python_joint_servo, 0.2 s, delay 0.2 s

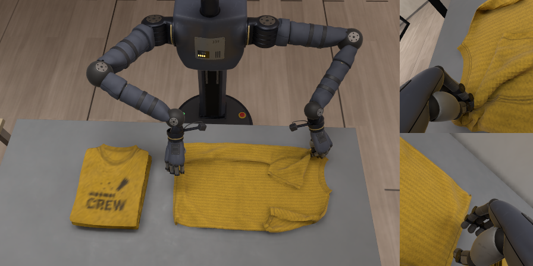R joints 105 31 -118 108 -124 61 -90, 564 -98 913, 0 0 -100, 100 0 0, 36, tips 15 21 125, 21 72 125, 4 72 126, -12 72 122, -28 74 109. L joints 99 87 -125 117 38 -54 81, 455 457 828, 0 0 -100, -88 -48 0, 0, tips 12 -46 124, 23 -46 124, 3 -52 127, -13 -49 122, -28 -51 109. Torso joints 656. Base. Camera 1099 54 2179, -48 -6 -88, -5 100 -4
right.servo_j([1.838, 0.547, -2.057, 1.887, -2.158, 1.071, -1.567])
right.gripper.move(0.036)
right.move_thumb(0.015, 0.021, 0.125)
right.move_index(0.021, 0.072, 0.125)
right.move_middle(0.004, 0.072, 0.126)
right.move_ring(-0.012, 0.072, 0.122)
right.move_little(-0.028, 0.074, 0.109)
left.servo_j([1.726, 1.515, -2.182, 2.035, 0.657, -0.942, 1.419])
left.gripper.move(0.000)
left.move_thumb(0.012, -0.046, 0.124)
left.move_index(0.023, -0.046, 0.124)
left.move_middle(0.003, -0.052, 0.127)
left.move_ring(-0.013, -0.049, 0.122)
left.move_little(-0.028, -0.051, 0.109)
torso.move(0.656)
base.move(0.000, 0.000, 0.000)

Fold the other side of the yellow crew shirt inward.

right.move_thumb(0.015, 0.021, 0.124)
right.move_middle(0.004, 0.072, 0.125)
right.move_ring(-0.013, 0.072, 0.122)
left.servo_j([1.728, 1.514, -2.178, 2.026, 0.666, -0.939, 1.407])
left.gripper.move(0.035)
left.move_thumb(0.016, -0.022, 0.124)
left.move_index(0.021, -0.071, 0.125)
left.move_middle(0.004, -0.071, 0.125)
left.move_ring(-0.012, -0.069, 0.122)
left.move_little(-0.028, -0.071, 0.109)
